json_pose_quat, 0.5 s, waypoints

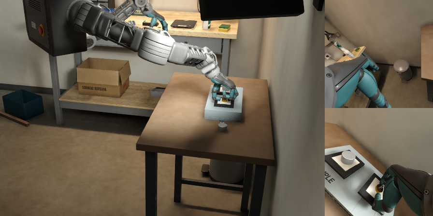R 513 -492 54, -2 0 -100, 80 -60 -1, 15, tips 17 26 106, 17 69 108, 7 43 70, -10 40 63. L 631 188 187, 0 0 -100, -100 0 0, 96, tips 15 12 123, 21 -106 124, 4 -106 125, -13 -107 122. Base. Camera -580 -1599 740, 52 74 -42, 82 -57 1
{"right": {"position": [0.513, -0.492, 0.054], "rotation": [0.002, -0.894, -0.448, 0.009], "gripper": 0.015, "thumb": [0.017, 0.026, 0.106], "index": [0.017, 0.069, 0.108], "middle": [0.007, 0.043, 0.070], "ring": [-0.010, 0.040, 0.063]}, "left": {"position": [0.631, 0.188, 0.187], "rotation": [0.000, 0.707, -0.707, 0.000], "gripper": 0.096, "thumb": [0.015, 0.012, 0.123], "index": [0.021, -0.106, 0.124], "middle": [0.004, -0.106, 0.125], "ring": [-0.013, -0.107, 0.122]}, "base": [0.000, 0.000, 0.000]}

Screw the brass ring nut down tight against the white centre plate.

{"right": {"position": [0.516, -0.494, 0.055], "rotation": [0.002, -0.706, -0.708, 0.004], "thumb": [0.017, 0.025, 0.106], "middle": [0.007, 0.043, 0.074], "ring": [-0.010, 0.040, 0.065]}, "left": {"position": [0.632, 0.188, 0.187]}}
